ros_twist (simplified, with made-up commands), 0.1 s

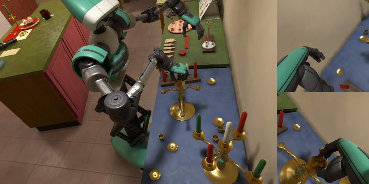R 412 -74 284, -1 1 -100, 94 35 -1, 23, tips 15 27 124, 24 65 125, 7 65 125, -10 42 56, -22 41 51. L 479 166 399, 1 1 -100, -94 35 0, 73, tips 14 -3 124, 24 -91 126, 6 -91 125, -10 -40 66, -22 -39 59. Base. Camera 503 -862 1022, -29 65 -70, 96 20 -22

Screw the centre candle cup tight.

right_twist: {linear: {x: 0.000, y: -0.004, z: -0.002}, angular: {x: -0.03, y: 0.02, z: -1.88}}
right_gripper: {position: 0.008}
right_thumb: {thumb_x: 0.000, thumb_y: 0.000, thumb_z: 0.000}
right_index: {index_x: 0.000, index_y: 0.000, index_z: 0.000}
right_middle: {middle_x: 0.000, middle_y: 0.000, middle_z: 0.000}
right_ring: {ring_x: 0.000, ring_y: 0.000, ring_z: 0.000}
right_little: {little_x: 0.000, little_y: 0.000, little_z: 0.000}
left_twist: {linear: {x: 0.000, y: 0.000, z: 0.000}, angular: {x: 0.00, y: 0.00, z: 0.00}}
left_gripper: {position: 0.073}
left_thumb: {thumb_x: 0.000, thumb_y: 0.000, thumb_z: 0.000}
left_index: {index_x: 0.000, index_y: 0.000, index_z: 0.000}
left_middle: {middle_x: 0.000, middle_y: 0.000, middle_z: 0.000}
left_ring: {ring_x: 0.000, ring_y: 0.000, ring_z: 0.000}
left_little: {little_x: 0.000, little_y: 0.000, little_z: 0.000}
cmd_vel: {linear: {x: 0.000, y: 0.000}, angular: {z: 0.00}}
